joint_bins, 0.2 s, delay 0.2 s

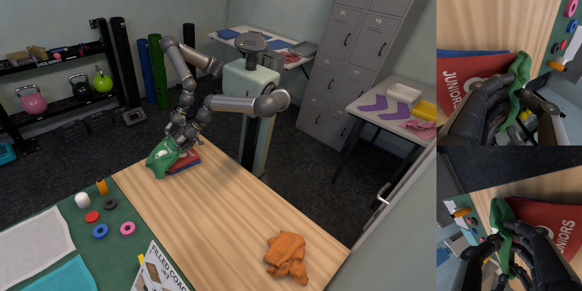R joints 129 28 -125 125 -57 -18 13, 568 -117 935, 60 5 -80, -79 19 -58, 5, tips 0 -14 145, 23 0 144, 0 8 148, -23 2 146. L joints 116 22 -110 113 -56 -16 -10, 589 -7 939, 55 -25 -80, 81 -8 58, 4, tips 0 16 144, 23 -1 144, 0 -6 147, -23 1 146. Torso joints 625. Base. Camera 1161 801 1824, -55 -51 -66, -70 71 3

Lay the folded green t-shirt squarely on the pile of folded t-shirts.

132 122 126 138 125 123 144 0 128 128 128 128 128 128 128 128 128 128 128 128 129 129 128 140 124 119 139 0 128 128 128 128 128 128 128 128 128 128 128 128 128 128 128 128
